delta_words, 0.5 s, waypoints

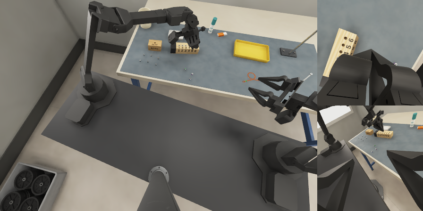R 358 413 260, -63 38 68, 75 6 66, 66. L 202 532 574, 43 90 7, 7 4 -100, 0. Camera 630, 0 92 40, 100 0 0

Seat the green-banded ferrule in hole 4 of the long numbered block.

R right 0 tipaway 0 L left 3 up 5 near 6 tipaway 12 cw 21 tipleft 3 open 21
